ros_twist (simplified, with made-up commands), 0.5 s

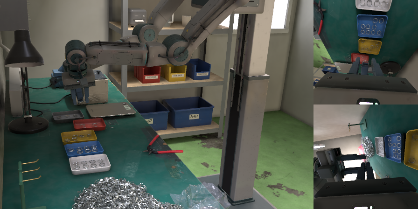R 680 56 194, 1 94 -34, -10 -33 -94, 4. L 682 82 195, -11 -33 -94, 99 -5 -9, 34. Camera 893 1412 657, -34 -88 -33, -94 35 4

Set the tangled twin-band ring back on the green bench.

right_twist: {linear: {x: 0.000, y: 0.000, z: 0.000}, angular: {x: 0.00, y: 0.00, z: 0.00}}
right_gripper: {position: 0.000}
left_twist: {linear: {x: 0.001, y: -0.001, z: -0.001}, angular: {x: 0.00, y: 0.00, z: 0.00}}
left_gripper: {position: 0.031}
